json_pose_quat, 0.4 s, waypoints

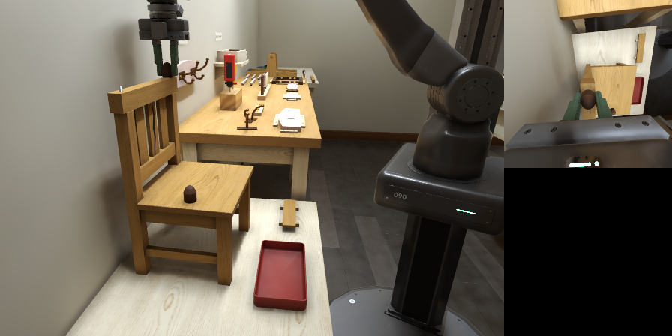R 310 -643 439, 0 0 -100, -45 89 0, 27. Base. Camera 942 35 531, -78 -51 -37, -55 83 1
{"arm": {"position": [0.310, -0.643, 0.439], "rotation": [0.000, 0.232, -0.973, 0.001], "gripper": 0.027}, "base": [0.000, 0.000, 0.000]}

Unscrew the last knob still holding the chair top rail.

{"arm": {"rotation": [0.000, 0.004, -1.000, 0.000], "gripper": 0.042}}
